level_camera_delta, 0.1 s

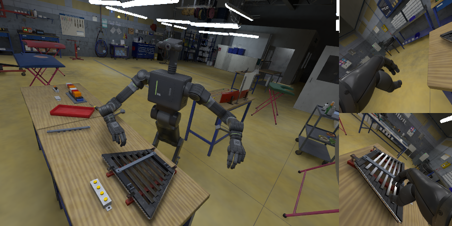R -206 620 789, 19 97 -18, 68 -26 -69, 28, tips 15 26 124, 24 69 126, 6 68 125, -10 40 66, -21 39 60. L 401 544 626, -8 93 -36, 19 37 91, 23, tips 16 -28 125, 24 -65 126, 6 -65 125, -10 -40 66, -22 -39 60. Base. Camera 1587, 7 43 90, 99 -15 0

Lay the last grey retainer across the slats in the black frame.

R445501528497504496500t500500500i500500500m500500500r500500499l500500499 L500500500500500500499t500501500i500500500m500500500l500500500 B500500500
